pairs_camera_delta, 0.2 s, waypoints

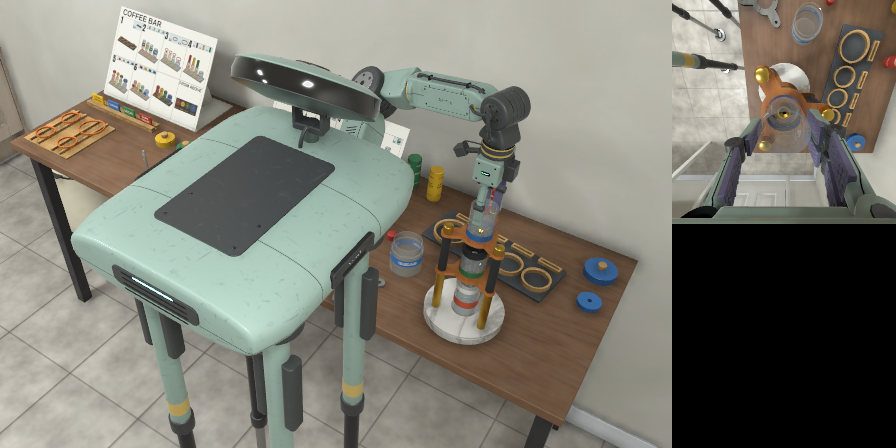R 311 -30 1434, -1 75 66, 55 -55 63, 56. Base. Camera 1253, 2 -75 -66

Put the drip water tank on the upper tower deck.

rotation rx=-0.1 ry=+0.0 rz=+0.1 grip=+11 | base forward=+0 left=+0 turn_left=+0.0
